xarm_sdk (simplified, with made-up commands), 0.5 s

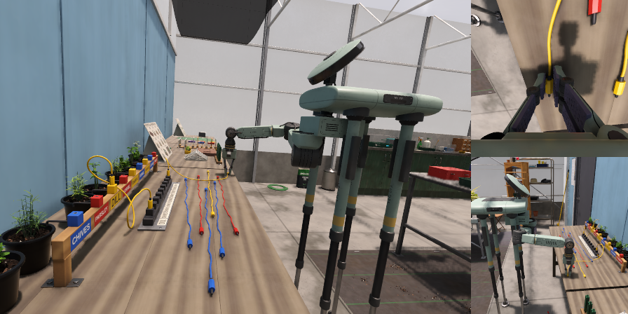R 519 -420 839, 0 -3 -100, 99 -15 0, 12. Base. Camera 682 1023 1174, -14 -98 -16, -99 13 8
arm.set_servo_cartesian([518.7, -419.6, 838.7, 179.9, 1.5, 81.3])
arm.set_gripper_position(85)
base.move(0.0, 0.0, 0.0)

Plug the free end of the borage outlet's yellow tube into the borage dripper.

arm.set_servo_cartesian([524.8, -414.2, 891.8, 179.9, -1.7, 79.9])
arm.set_gripper_position(0)
base.move(0.0, 0.1, 0.0)
